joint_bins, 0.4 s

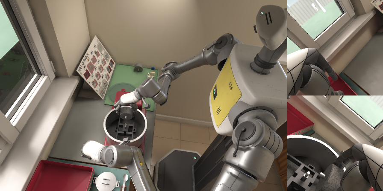R joints 32 26 -57 123 6 -99 67, 531 -49 245, 1 0 -100, 100 6 1, 65, tips 12 10 134, 26 91 136, 7 91 135, -11 47 60. L joints 32 57 -51 119 25 -55 52, 632 224 271, 16 -6 -98, -93 34 -18, 14, tips 15 -29 134, 16 -72 136, 7 -47 80, -11 -43 71. Torso joints 900. Base. Camera 433 550 1101, 2 -65 -76, -99 -12 8

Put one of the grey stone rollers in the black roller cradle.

123 128 122 119 121 141 129 124 128 128 128 128 128 128 128 128 128 128 128 128 128 128 128 128 128 129 128 34 128 128 128 128 128 128 128 128 128 128 128 128 128 128 128 128
